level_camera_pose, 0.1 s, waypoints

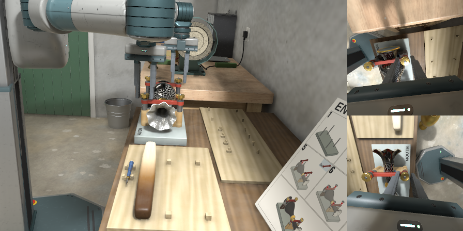R -82 299 1064, 0 100 1, -99 0 13, 37. L 36 289 1278, 0 100 0, 100 0 2, 37. Base. Camera 1237, 2 33 94, 100 -5 0
R480575516500600501401500513037 L509572570500600500600500502037 B500500500

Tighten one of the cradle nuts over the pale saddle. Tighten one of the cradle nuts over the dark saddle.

R480575516500600501401500512037 L509572570500600500600500503037
